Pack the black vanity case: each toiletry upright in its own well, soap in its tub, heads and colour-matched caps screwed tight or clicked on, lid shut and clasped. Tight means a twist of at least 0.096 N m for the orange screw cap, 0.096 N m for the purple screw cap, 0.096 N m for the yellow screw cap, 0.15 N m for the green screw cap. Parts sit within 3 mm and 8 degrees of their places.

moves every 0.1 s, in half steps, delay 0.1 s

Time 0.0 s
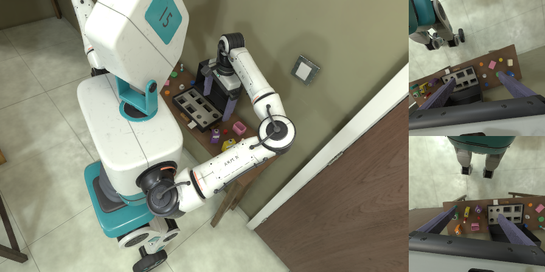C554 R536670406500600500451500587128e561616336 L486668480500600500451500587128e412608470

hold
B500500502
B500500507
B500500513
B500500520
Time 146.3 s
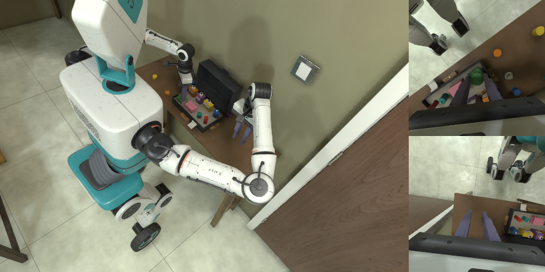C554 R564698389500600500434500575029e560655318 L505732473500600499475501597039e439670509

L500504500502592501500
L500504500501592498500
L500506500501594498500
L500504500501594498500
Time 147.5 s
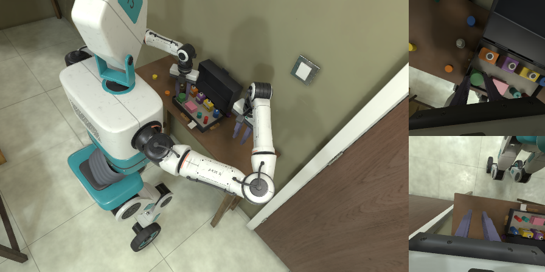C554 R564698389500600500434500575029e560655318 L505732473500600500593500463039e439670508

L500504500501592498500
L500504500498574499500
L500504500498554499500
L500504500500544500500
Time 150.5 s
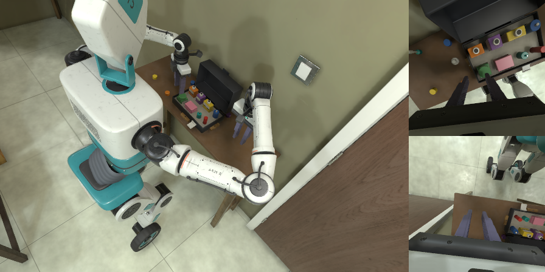C554 R564698389500600500434500575029e560655318 L500724480501600500550500413049e433668511

L466510539499406502500e457502512
L468510536500406503500e461498510
L469510534502408501500e462500508
L472508534502408501500e467502506
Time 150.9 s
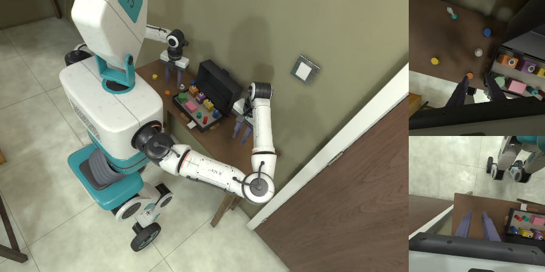C554 R564698389500600500434500575029e560655318 L492726488500600500595500468049e423668514

L474508533499408502500e468502505
L472508531499406502500
L472508531500406500500
L472508531502408501500
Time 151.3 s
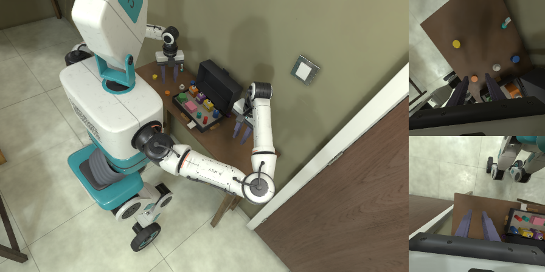C554 R564698389500600500434500575029e560655318 L487728495499600499596501529049e415669515

L472508531502408501500
L474508533500408500500
L474508533500408500500e466496501
L469508534499408502500
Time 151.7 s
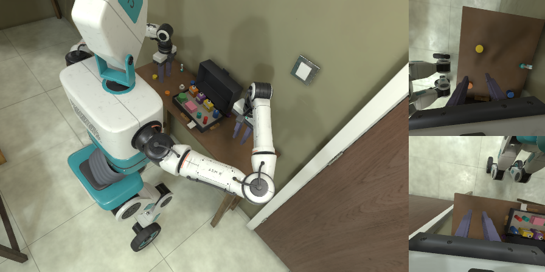C554 R564698389500600500434500575029e560655318 L480730503500600500546500589049e407671515

L468506536499406502500
L467510538500406500500
L464510541500410500500
L463512542500416500500
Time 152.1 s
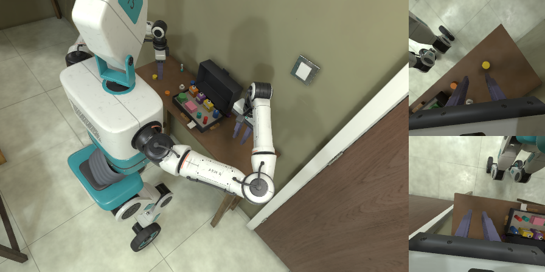C554 R564698389500600500434500575029e560655318 L474731510500600499485501599049e399671515

L464514541502428501500
L477522528502456501500
L491526511500480500500
L497518503
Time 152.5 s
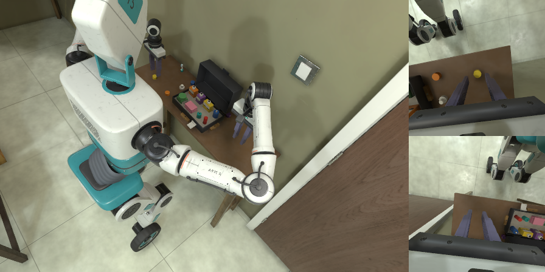C554 R564698389500600500434500575029e560655318 L467736518500600500437500578049e392672514

hold
hold
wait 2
L497512497500498500497e500494500
L494524495
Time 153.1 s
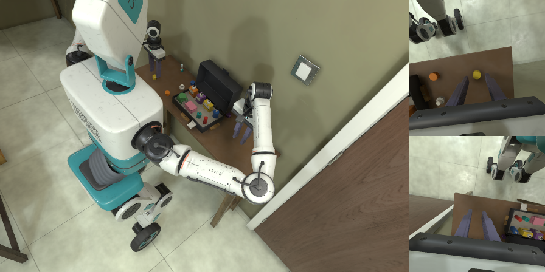C554 R564698389500600500434500575029e560655318 L466737518500600500436500577049e391673513

L497528497500498500500
L498526499
L500516500
hold
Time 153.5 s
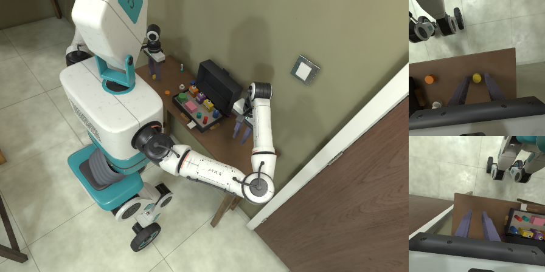C554 R564698389500600500434500575029e560655318 L466743517500600500435500576046e391673513

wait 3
L500500500500500500460
L500500500500500500460
L500500500500500500460
hold
L500500500500500500464
